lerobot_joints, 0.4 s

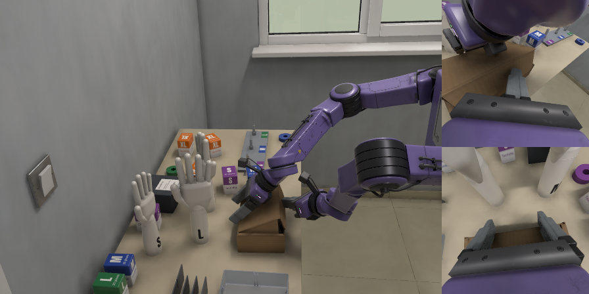R joints 78 12 80 69 23 65 57, 683 -13 74, 68 3 -73, 5 -100 1, 90. L joints 105 19 38 111 -32 46 125, 529 -25 96, 66 -61 -44, -68 -74 2, 0. Torso joints 769. Base. Camera 507 1106 896, 16 -87 -47, -99 -15 -6
{"right_j1.pos": 78.2, "right_j2.pos": 12.2, "right_j3.pos": 79.9, "right_j4.pos": 68.9, "right_j5.pos": 22.6, "right_j6.pos": 65.4, "right_j7.pos": 57.1, "right_grip.pos": 95, "left_j1.pos": 105.5, "left_j2.pos": 18.6, "left_j3.pos": 38.2, "left_j4.pos": 110.6, "left_j5.pos": -31.9, "left_j6.pos": 46.4, "left_j7.pos": 124.7, "left_grip.pos": 0, "t1.pos": 769.0, "forward.pos": 0.0, "left.pos": 0.0, "turn_left.pos": 0.0}

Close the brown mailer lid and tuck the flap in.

{"right_j1.pos": 78.0, "right_j2.pos": 12.3, "right_j3.pos": 79.9, "right_j4.pos": 68.9, "right_j5.pos": 23.1, "right_j6.pos": 64.9, "right_j7.pos": 56.7, "right_grip.pos": 95, "left_j1.pos": 105.5, "left_j2.pos": 18.2, "left_j3.pos": 38.2, "left_j4.pos": 110.2, "left_j5.pos": -31.1, "left_j6.pos": 46.2, "left_j7.pos": 124.7, "left_grip.pos": 0, "t1.pos": 768.6, "forward.pos": 0.0, "left.pos": 0.0, "turn_left.pos": 0.0}
